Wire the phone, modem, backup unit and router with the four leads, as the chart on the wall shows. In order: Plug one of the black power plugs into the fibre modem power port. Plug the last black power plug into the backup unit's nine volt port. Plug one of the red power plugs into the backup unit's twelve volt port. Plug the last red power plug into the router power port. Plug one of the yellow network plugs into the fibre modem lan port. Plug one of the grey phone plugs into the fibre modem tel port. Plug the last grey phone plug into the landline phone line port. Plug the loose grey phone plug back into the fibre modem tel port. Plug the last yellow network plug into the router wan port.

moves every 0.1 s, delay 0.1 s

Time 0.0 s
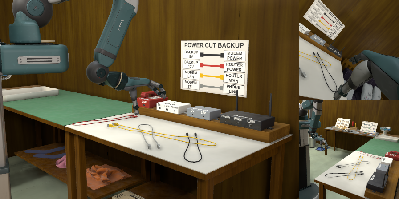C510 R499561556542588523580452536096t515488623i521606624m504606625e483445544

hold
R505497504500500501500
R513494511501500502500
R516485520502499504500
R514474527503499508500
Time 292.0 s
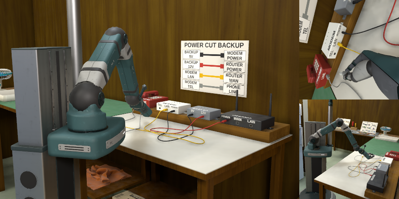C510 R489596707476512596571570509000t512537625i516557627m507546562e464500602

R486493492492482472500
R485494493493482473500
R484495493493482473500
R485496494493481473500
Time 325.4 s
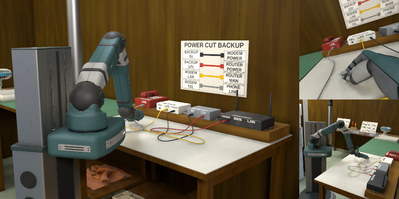C510 R475608699460553575588499548001t516535624i516557625m506545565e462504605

R500473500
R500480500
R500489500
hold
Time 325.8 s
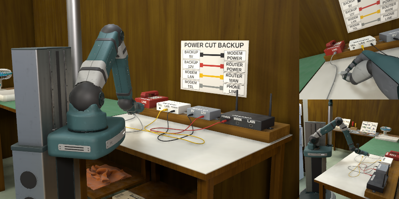C510 R475599699460553575588499548001t516535624i516557625m506545565e461498601

hold
hold
R500497501495498497500t501507498m500500499
R500495502489495493500
R499492502484492489500t501508498i501492498
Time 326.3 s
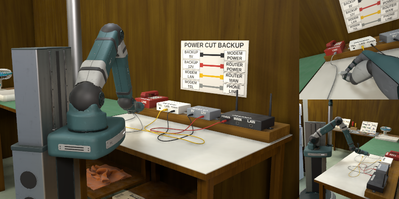C510 R475599699461558571587498549001t516535624i516557625m506545564e461496599

R499491502481489488500m500500499
R500489503478487486500t501510497i501490497
R500490503476484486500t501512496i502489495
R499490504476482486500t501513496i502487495
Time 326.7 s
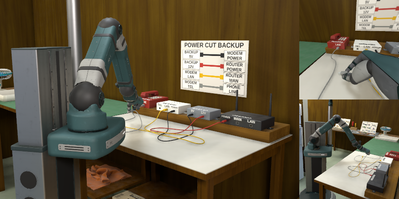C510 R475596699464581546577499563000t516535624i516557626m506545563e459492595

R499491504477481487500t502515495i503486494
R499492504479479488500t502517494i503484494
R499493503480478489500t501514495i502487495
R499493503481476489500t501512496i501488496
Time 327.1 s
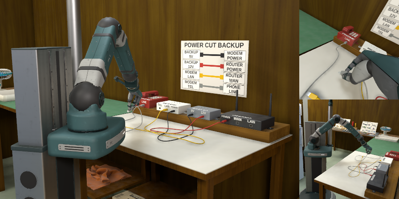C510 R475593699473596508557510582000t516536624i517556625m506545563e459494598

R499494502482475490500t501510497i501490497
R498495502484474491500t501507498i501493498
R498496502485473492500
R498497502486471492500
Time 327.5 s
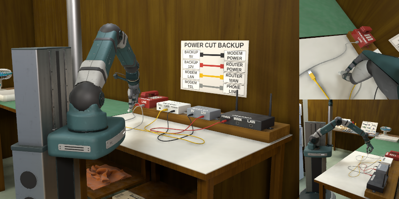C510 R475591699489597477527525593000t517536624i516557626m506545563e460502604

R498498501488471493500t500507498
R498498501489471494500
R498497500491470494500
R498498500492469495500
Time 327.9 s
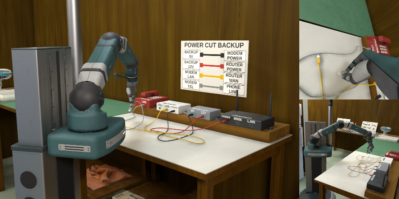C510 R476590699512591461491540591000t517535624i516557626m506545563e459510609

R498499500493469495500
R498499500494469495500
R499499499495469496500
R499499498496468496500
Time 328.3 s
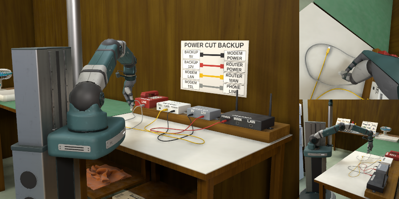C510 R476589699536586464456550575000t517535624i516557626m506545563e458515612

R499499499497468496500
R499499499497468496500
R500500498497468496500
R501500498498468496500
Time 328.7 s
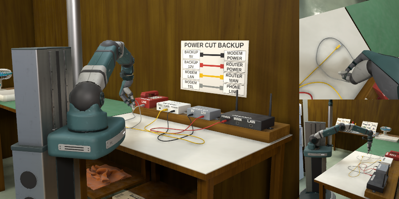C510 R476589699554582481431556545000t517535624i516557626m506545563e457515612

R501500498499469496500
R501500498499469496500
R501500498499468496500
R502500498500468496500
